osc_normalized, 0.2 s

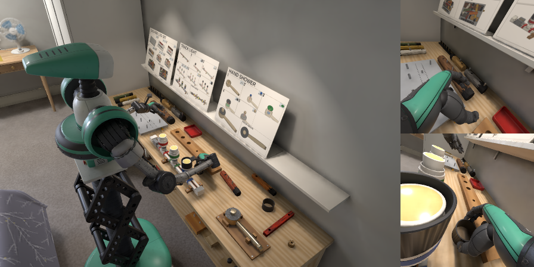R 476 -79 33, -13 27 -95, 47 87 18, 52, tips 15 13 124, 24 80 126, 6 81 125, -10 40 65, -21 39 58. L 498 418 149, 73 -27 -63, -34 -94 0, 66, tips 15 -6 124, 24 -87 125, 7 -88 125, -10 -40 66, -21 -39 59. Base. Camera -154 -1060 1096, 44 69 -58, 84 -54 1

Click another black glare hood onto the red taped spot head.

[0.002, 0.003, 0.005, 0.000, 0.000, 0.000, 0.24, 0.009, 0.088, -0.045, -0.004, -0.059, -0.016, 0.000, -0.053, -0.020, 0.000, 0.000, -0.009, 0.000, 0.000, -0.009, 0.000, 0.000, 0.000, 0.000, 0.000, 0.000, -0.37, 0.000, 0.000, 0.000, 0.000, 0.000, 0.000, 0.000, 0.000, 0.000, 0.000, 0.000, 0.000, 0.000, 0.000, 0.000, 0.000, 0.000, 0.000]
